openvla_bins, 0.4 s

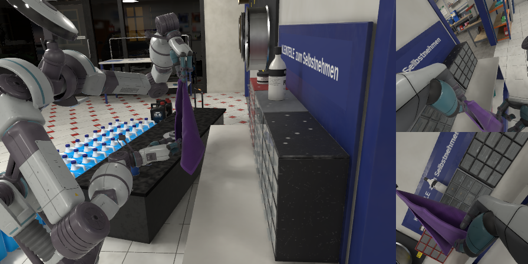R -105 39 1385, 50 -36 79, 86 11 -49, 16, tips 21 33 153, 23 84 155, 9 54 93. L -61 -224 1316, 9 96 26, -59 -16 79, 0, tips 19 -46 154, 25 -67 156, 8 -56 78. Camera 1422, -5 -95 -31

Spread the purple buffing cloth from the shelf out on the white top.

130 126 133 128 128 128 34 128 128 128 128 128 128 128 128 128 128 128 128 128 128 128 0 128 128 128 128 128 128 128 128 128
